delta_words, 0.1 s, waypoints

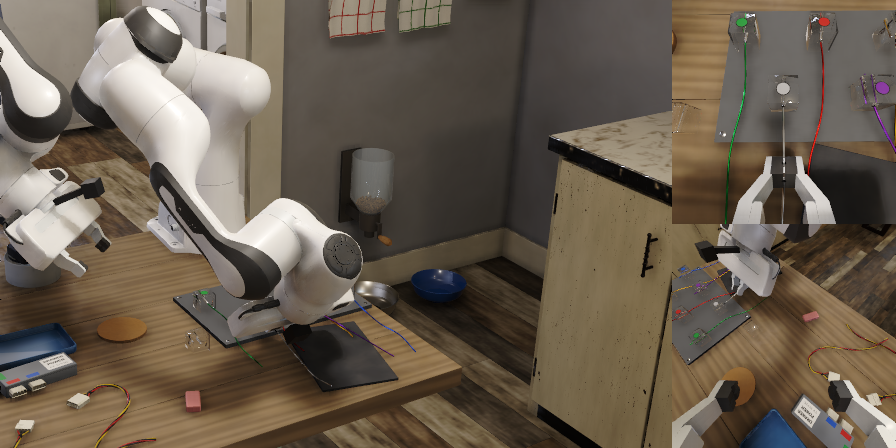R -352 751 1579, 75 64 -15, -19 -1 -98, 80. L -67 904 1660, -38 73 57, 83 0 55, 1. Camera 1823, 2 40 92, 100 -4 0

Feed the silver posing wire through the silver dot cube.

R right 0 tipaway 0 L left 3 away 6 tipaway 1 open 2
